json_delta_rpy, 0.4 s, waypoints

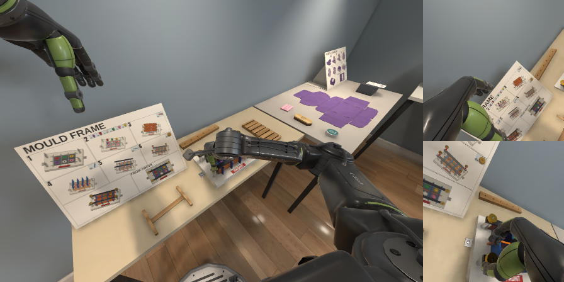R 452 -131 90, -1 0 -100, 100 -1 -1, 40, tips 15 18 125, 23 73 126, 7 74 126, -10 40 66, -21 39 60. L 443 126 424, 0 0 -100, -100 0 0, 96, tips 15 12 123, 21 -106 124, 4 -106 125, -13 -107 122, -28 -104 102. Base. Camera 101 -25 551, 70 -22 -68, -29 -96 0

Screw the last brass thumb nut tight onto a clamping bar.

{"right": {"position": {"x": 25.3, "y": 0.6, "z": 0.0}, "rotation": {"roll": -0.7, "pitch": -0.8, "yaw": -0.2}, "grip": 0.38, "thumb": {"thumb_x": 0.0, "thumb_y": 2.0, "thumb_z": -0.2}, "index": {"index_x": 0.9, "index_y": 0.9, "index_z": 0.1}, "middle": {"middle_x": 0.0, "middle_y": 0.1, "middle_z": 0.0}, "ring": {"ring_x": -0.1, "ring_y": 0.5, "ring_z": 0.3}, "little": {"little_x": 0.3, "little_y": 0.0, "little_z": 0.1}}, "left": {"position": {"x": 0.6, "y": 1.9, "z": 0.0}}}
